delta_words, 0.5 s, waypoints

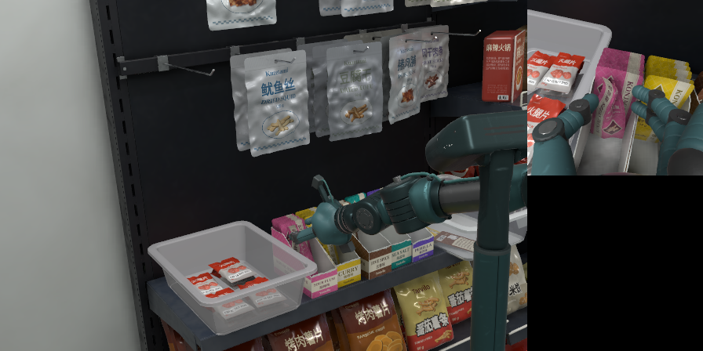R 54 567 1328, -56 42 71, 74 -13 66, 38, tips 0 -29 144, 35 103 129, 12 27 147, -12 28 146, -35 98 133. Camera 1785, -2 31 95, 100 7 0

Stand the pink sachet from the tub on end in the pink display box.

R right 5 near 2 tipaway 0 open 9t500496500i500500500m500503500r500503500l500508492
